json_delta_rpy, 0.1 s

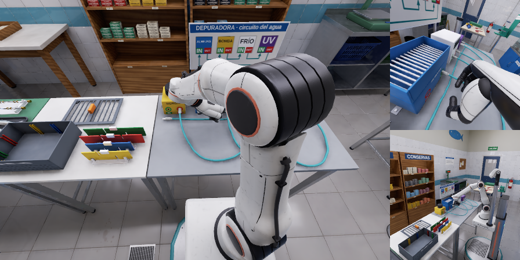R 591 54 94, 33 -1 -94, 1 -100 1, 16, tips 24 40 154, 24 94 157, 9 62 105, -14 57 94, -30 56 84. Base. Head -2 52. Camera 16 154 688, 62 -2 -79, -3 -100 0

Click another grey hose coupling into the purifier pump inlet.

{"arm": {"position": {"x": 10.9, "y": 12.6, "z": -10.8}}}
